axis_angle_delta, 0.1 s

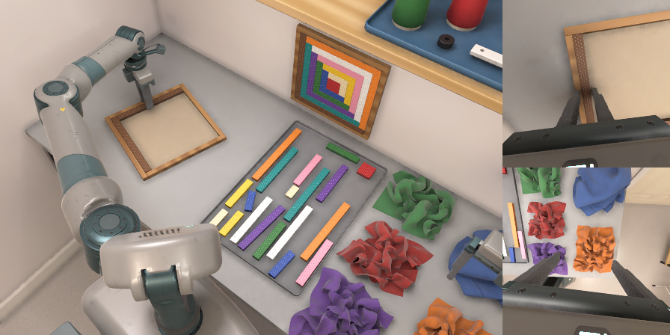R 520 -333 282, 0 0 -100, 0 -100 0, 128. L 508 787 28, 0 0 -100, -21 -98 0, 31. Camera -31 -240 1172, 42 41 -81, 70 -72 -1

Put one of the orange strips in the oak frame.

right position: 0.0 0.0 0.0; rotation: 1.00 0.03 0.06 0.1
left position: 0.0 0.0 0.5; rotation: 0.42 0.28 -0.86 0.1
